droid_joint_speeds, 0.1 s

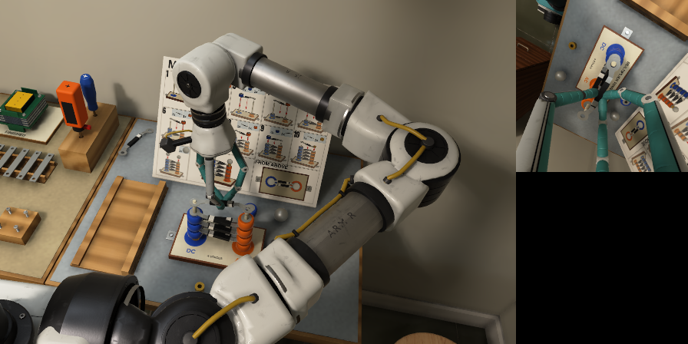R joints 113 49 -97 112 -78 101 -112, 431 -186 152, -8 -15 -98, 99 -10 -7, 5, tips 0 -13 199, 5 4 198, -5 4 198. Torso joints 269. Base. Camera -137 -253 870, 68 0 -74, 10 -99 9

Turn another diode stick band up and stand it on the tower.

[-0.05, 0.01, -0.02, 0.02, -0.05, -0.04, 0.01, 0.97, 0.000, 0.000, 0.000, 0.000, 0.000, 0.000, 0.000, 0.000, 0.000, 0.000, 0.000, 0.000, 0.00]
